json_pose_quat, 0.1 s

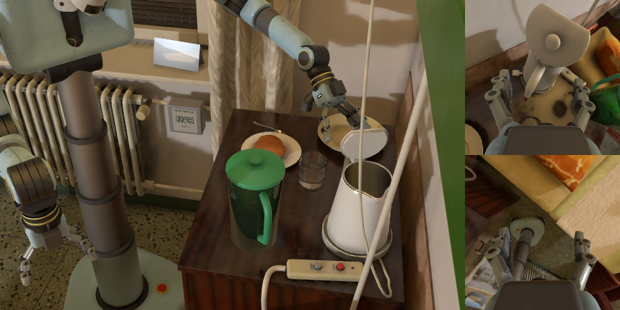R 515 -241 243, 0 0 -100, 0 -100 0, 104. L 520 511 244, 81 -13 -57, -1 -98 21, 104. Camera 1264 -321 1075, -65 42 -64, 55 83 -1
{"right": {"position": [0.515, -0.241, 0.243], "rotation": [0.000, 1.000, 0.000, 0.000], "gripper": 0.104}, "left": {"position": [0.520, 0.511, 0.244], "rotation": [0.094, 0.885, 0.044, 0.454], "gripper": 0.104}}

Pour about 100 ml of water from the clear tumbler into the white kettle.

{"left": {"position": [0.511, 0.506, 0.227], "rotation": [0.060, 0.892, 0.075, 0.441]}}
